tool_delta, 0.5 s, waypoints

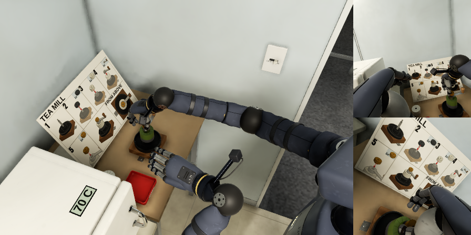R -139 964 770, 0 100 0, -86 0 52, 37, tips 21 20 124, 24 72 125, 6 72 125, -10 40 66, -22 39 60. L -6 776 487, -21 74 64, 86 45 -24, 96, tips 15 12 123, 21 -106 124, 4 -106 125, -13 -107 122, -28 -104 102. Camera 1109, 0 77 64, 100 0 0

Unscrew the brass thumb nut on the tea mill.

R484487499500500500501t493499500i500500500m500500500r500500500l500500500 L500500501500500500500t500500500
